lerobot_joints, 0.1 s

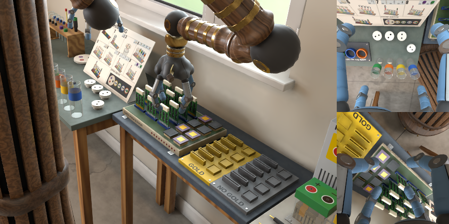R joints 61 53 -121 118 43 -86 -3, 454 -157 167, 0 0 -100, 31 95 0, 86, tips 0 -53 179, 52 0 179, 0 52 179, -52 0 179. L joints -47 43 84 111 -44 -107 67, 598 345 297, 3 2 -100, 49 -87 0, 195, tips 0 110 179, 110 0 179, 0 -110 179, -110 0 179. Torso joints 592. Base. Camera -509 -771 791, 72 47 -50, 57 -82 5
{"right_j1.pos": 61.5, "right_j2.pos": 52.7, "right_j3.pos": -120.6, "right_j4.pos": 118.1, "right_j5.pos": 43.2, "right_j6.pos": -85.8, "right_j7.pos": -2.8, "right_grip.pos": 44, "right_thumb_x.pos": 0.0, "right_thumb_y.pos": -52.7, "right_thumb_z.pos": 178.9, "right_index_x.pos": 52.4, "right_index_y.pos": 0.0, "right_index_z.pos": 178.8, "right_middle_x.pos": 0.0, "right_middle_y.pos": 52.4, "right_middle_z.pos": 178.8, "right_ring_x.pos": -52.5, "right_ring_y.pos": 0.0, "right_ring_z.pos": 178.8, "left_j1.pos": -47.4, "left_j2.pos": 42.6, "left_j3.pos": 83.8, "left_j4.pos": 110.6, "left_j5.pos": -44.3, "left_j6.pos": -107.3, "left_j7.pos": 66.8, "left_grip.pos": 100, "left_thumb_x.pos": 0.0, "left_thumb_y.pos": 109.8, "left_thumb_z.pos": 178.8, "left_index_x.pos": 109.8, "left_index_y.pos": 0.0, "left_index_z.pos": 178.8, "left_middle_x.pos": 0.0, "left_middle_y.pos": -109.8, "left_middle_z.pos": 178.8, "left_ring_x.pos": -109.8, "left_ring_y.pos": 0.1, "left_ring_z.pos": 178.8, "t1.pos": 592.0, "forward.pos": 0.0, "left.pos": 0.0, "turn_left.pos": 0.0}

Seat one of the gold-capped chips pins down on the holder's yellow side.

{"right_j1.pos": 61.4, "right_j2.pos": 52.7, "right_j3.pos": -120.6, "right_j4.pos": 118.2, "right_j5.pos": 43.0, "right_j6.pos": -86.0, "right_j7.pos": -2.6, "right_grip.pos": 44, "right_thumb_x.pos": 0.0, "right_thumb_y.pos": -52.7, "right_thumb_z.pos": 178.9, "right_index_x.pos": 52.6, "right_index_y.pos": 0.0, "right_index_z.pos": 179.3, "right_middle_x.pos": 0.0, "right_middle_y.pos": 52.6, "right_middle_z.pos": 179.3, "right_ring_x.pos": -52.6, "right_ring_y.pos": 0.0, "right_ring_z.pos": 179.3, "left_j1.pos": -47.3, "left_j2.pos": 42.5, "left_j3.pos": 83.9, "left_j4.pos": 110.8, "left_j5.pos": -44.2, "left_j6.pos": -107.3, "left_j7.pos": 66.7, "left_grip.pos": 100, "left_thumb_x.pos": 0.0, "left_thumb_y.pos": 109.8, "left_thumb_z.pos": 178.8, "left_index_x.pos": 109.8, "left_index_y.pos": 0.0, "left_index_z.pos": 178.8, "left_middle_x.pos": 0.0, "left_middle_y.pos": -109.8, "left_middle_z.pos": 178.8, "left_ring_x.pos": -109.8, "left_ring_y.pos": 0.1, "left_ring_z.pos": 178.8, "t1.pos": 592.0, "forward.pos": 9.3, "left.pos": -28.7, "turn_left.pos": 1.0}
